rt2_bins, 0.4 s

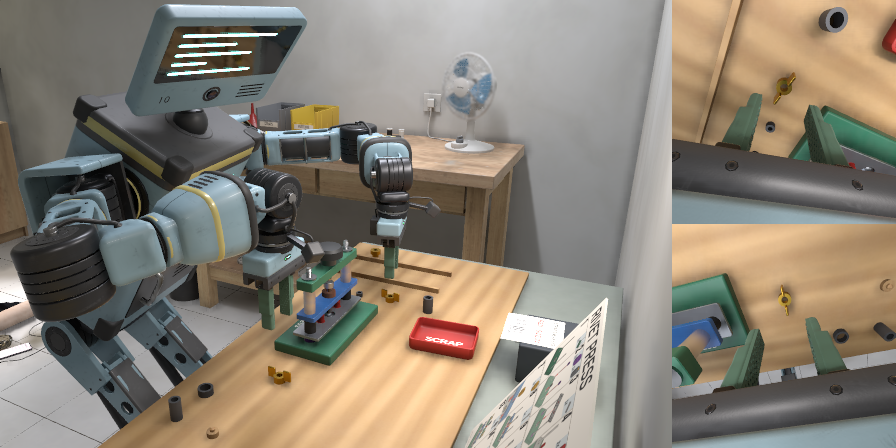R 425 -252 941, 0 0 -100, -16 -99 0, 44. L 539 94 892, 1 0 -100, 7 -100 0, 44. Base. Camera 773 -1002 1390, -29 90 -33, 95 31 -1

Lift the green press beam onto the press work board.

0 127 128 174 128 127 130 154 118 112 185 127 129 226 152 128 128 128
